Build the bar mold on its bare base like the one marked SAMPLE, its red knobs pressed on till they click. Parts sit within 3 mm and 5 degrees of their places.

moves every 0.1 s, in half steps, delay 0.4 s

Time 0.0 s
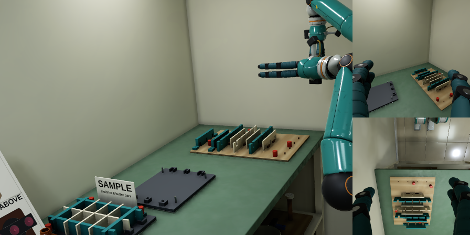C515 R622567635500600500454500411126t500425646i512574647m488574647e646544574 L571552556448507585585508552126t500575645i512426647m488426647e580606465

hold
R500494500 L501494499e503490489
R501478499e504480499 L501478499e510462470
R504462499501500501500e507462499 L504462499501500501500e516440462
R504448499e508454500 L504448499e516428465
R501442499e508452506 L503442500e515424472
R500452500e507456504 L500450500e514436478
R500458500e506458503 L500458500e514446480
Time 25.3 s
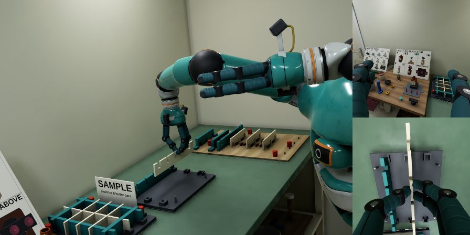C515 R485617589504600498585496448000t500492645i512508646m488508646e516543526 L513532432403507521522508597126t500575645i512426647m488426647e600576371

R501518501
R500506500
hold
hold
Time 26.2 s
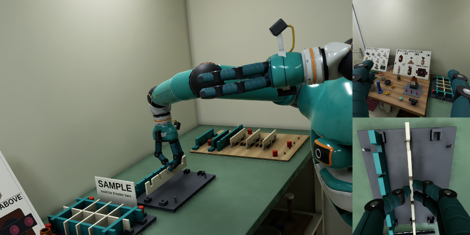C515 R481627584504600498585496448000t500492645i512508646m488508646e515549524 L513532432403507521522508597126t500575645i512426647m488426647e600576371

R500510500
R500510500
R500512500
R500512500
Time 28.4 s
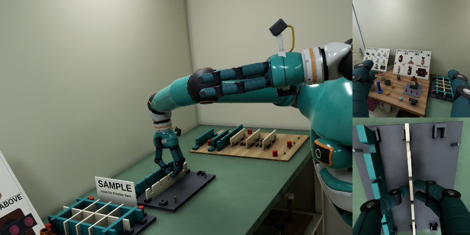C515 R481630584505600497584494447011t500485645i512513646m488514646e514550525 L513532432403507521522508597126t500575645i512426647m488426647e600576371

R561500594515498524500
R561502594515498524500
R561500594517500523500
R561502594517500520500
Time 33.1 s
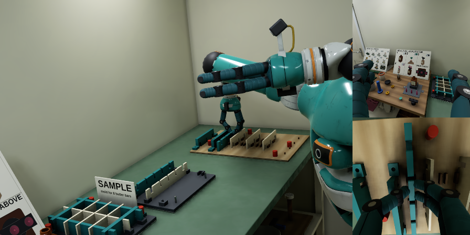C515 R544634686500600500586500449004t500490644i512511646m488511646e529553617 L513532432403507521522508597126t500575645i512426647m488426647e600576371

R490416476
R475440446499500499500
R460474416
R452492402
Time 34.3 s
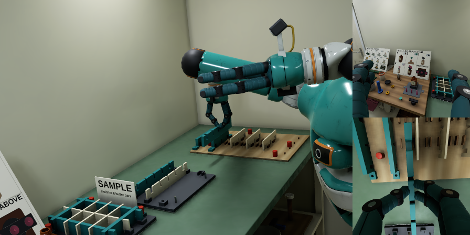C515 R527616648501600500586499449004t500490644i512511646m488511646e509545578 L513532432403507521522508597126t500575645i512426647m488426647e600576371

R453500400496502499500
R453498400
R453498400
R453500400499500499500
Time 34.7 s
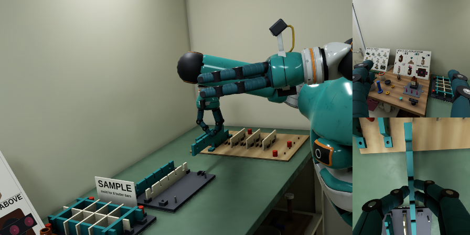C515 R517616627502600500586499449004t500490644i512511646m488511646e507545555 L513532432403507521522508597126t500575645i512426647m488426647e600576371

R455500402
R455500402
R455500402497500500500
R456504409
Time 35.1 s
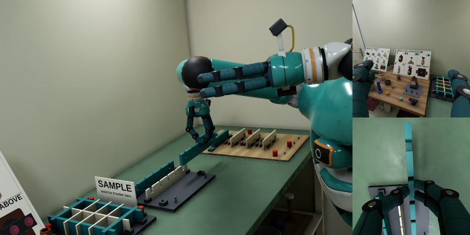C515 R507616606503600499585497448004t500490644i512511646m488511646e512546534 L513532432403507521522508597126t500575645i512426647m488426647e600576371

R462512420
R474530444
R485544470
R495542489
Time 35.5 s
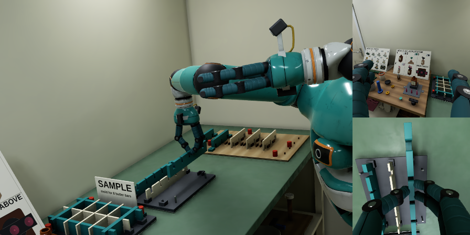C515 R497617585503600498585496448004t500490644i512511646m488511646e519549517 L513532432403507521522508597126t500575645i512426647m488426647e600576371

R500532497
R500516500
hold
R500500500
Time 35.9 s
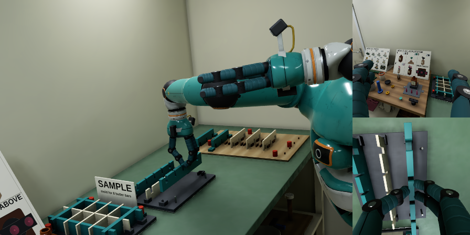C515 R493625577503600498585496448004t500490644i512511646m488511646e522555512 L513532432403507521522508597126t500575645i512426647m488426647e600576371

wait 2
R500504500e499496504
R499510501499500499500
R499512501
R500512500
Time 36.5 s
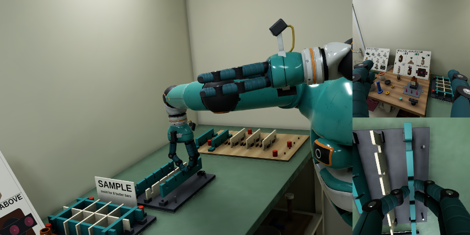C515 R493627577503600498585496448004t500490644i512511646m488511646e521556512 L513532432403507521522508597126t500575645i512426647m488426647e600576371

R500510500
R500510500
R500510500
R500510500
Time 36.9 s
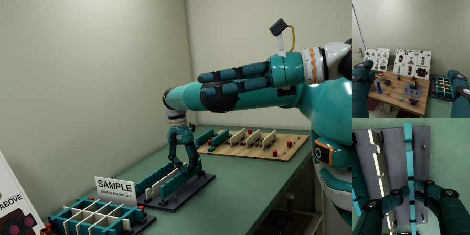C515 R493629577504600497585495448004t500490644i512511646m488511646e521557512 L513532432403507521522508597126t500575645i512426647m488426647e600576371

R500512500
R500512500
hold
hold
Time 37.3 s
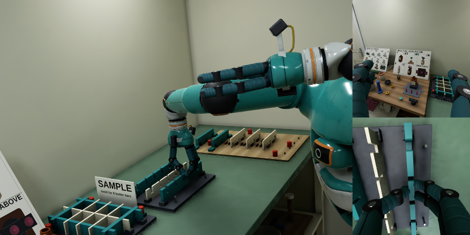C515 R493631577504600497585495448004t500490644i512511646m488511646e520558513 L513532432403507521522508597126t500575645i512426647m488426647e600576371

R500502500t500517492i500485493m500484493
R500504500t500507497i500494498m500494498
Rt500499500i500501500m500501500
Rt500498500i500502500m500502500
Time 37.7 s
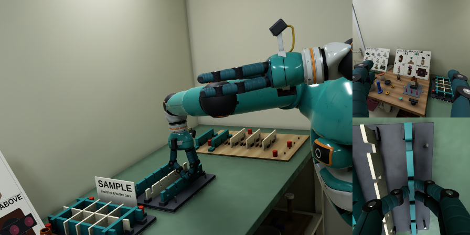C515 R493633577504600497585495448004t500490644i512511646m488511646e520559513 L513532432403507521522508597126t500575645i512426647m488426647e600576371

Rt500498500i500502500m500502500
hold
R500496500t500501500i500499500m500499500
R500476500i500499500m500499500
R503454503
R521440519501500501500
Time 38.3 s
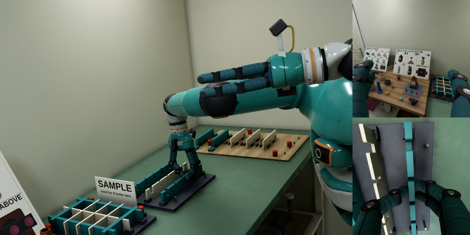C515 R493633577504600497585495448009t500487645i512513646m488513646e520559513 L513532432403507521522508597126t500575645i512426647m488426647e600576371

R540440539503500503500t500499500m500501500
R559462557503500506500t500498500i500501500e491462525
R568488570504500507500
R575500578507498507500
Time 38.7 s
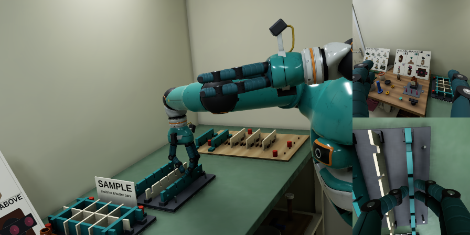C515 R495625578503600498585496448008t500488645i512513646m488513646e521555513 L513532432403507521522508597126t500575645i512426647m488426647e600576371

R577500576507498507500t500499501
R577500576506500509500
R578502578507500507500
R577502576507500504500e470484587
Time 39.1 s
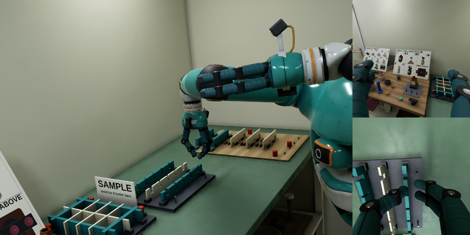C515 R509620593498600501586502448010t500486645i512513646m488513646e518549520 L513532432403507521522508597126t500575645i512426647m488426647e600576371

R577500576507500502500
R577500576
R577500576506498497500
R574500576
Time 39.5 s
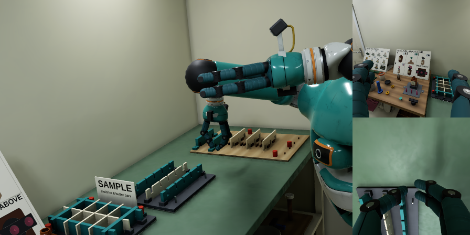C515 R525620609492600505585509449011t500485646i512513646m488514646e511546536 L513532432403507521522508597126t500575645i512426647m488426647e600576371

R574500576506500497500
R577500576506500494500
R575500575506500492500
R574500576506502489500
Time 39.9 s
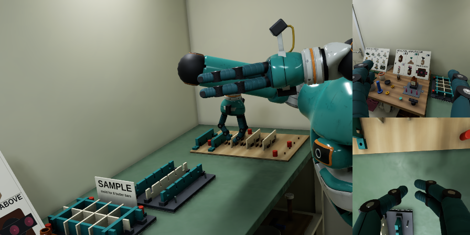C515 R541620625493599508586510450011t500485646i512513646m488514646e507544560 L513532432403507521522508597126t500575645i512426647m488426647e600576371

R574500576507502487500
R574500576507500487500
R572500575506500489500
R568504568506502489500
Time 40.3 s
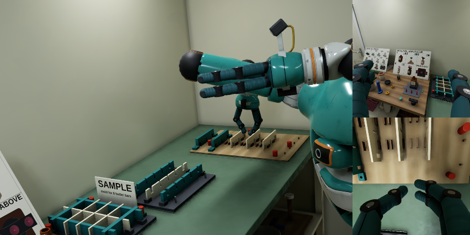C515 R558620642498599512586507450011t500485646i512513646m488514646e510546582 L513532432403507521522508597126t500575645i512426647m488426647e600576371

R561510560506502489500
R545522546504500493500
R531534532
R515536516501500499500
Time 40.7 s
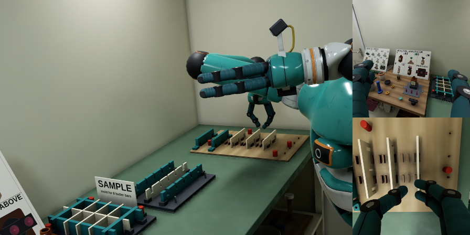C515 R574621658507599515586502449011t500485646i512513646m488514646e516549600 L513532432403507521522508597126t500575645i512426647m488426647e600576371

R506528506
R501516501
hold
hold
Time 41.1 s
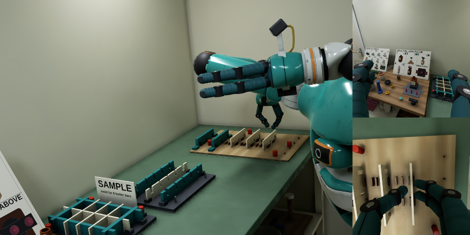C515 R581627665510598517586500449011t500485646i512513646m488514646e521551608 L513532432403507521522508597126t500575645i512426647m488426647e600576371

hold
R497508497
R497516497501502499500
R497522500
R499522501
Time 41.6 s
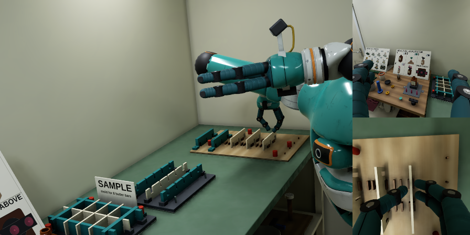C515 R581629665511598517586500449011t500485646i512513646m488514646e522551609 L513532432403507521522508597126t500575645i512426647m488426647e600576371

R500518500
R500512500
hold
R500502500
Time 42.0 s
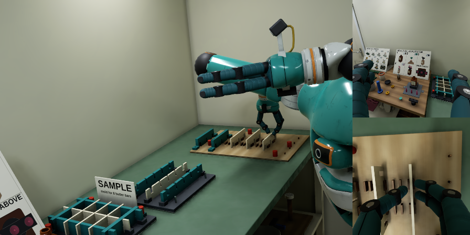C515 R581633665511598518586499449011t500485646i512513646m488514646e522552609 L513532432403507521522508597126t500575645i512426647m488426647e600576371

hold
hold
Rt500505500i500497501m500496500
Ri500496501m500495500
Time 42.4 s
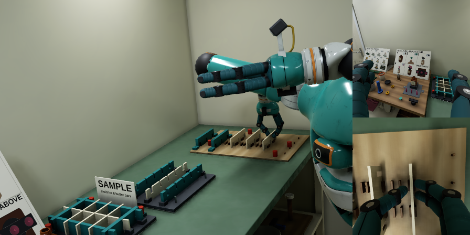C515 R581635665511598518586499449011t500485646i512513646m488514646e522552609 L513532432403507521522508597126t500575645i512426647m488426647e600576371

Rt500505500i500496500
Rt500505500i500494500m500495500
Rt500501500i500494500m500499500
Rt500505497i500496498m500496498
Rt500515493i500490495m500489495
Rt500523487i500484491m500483492
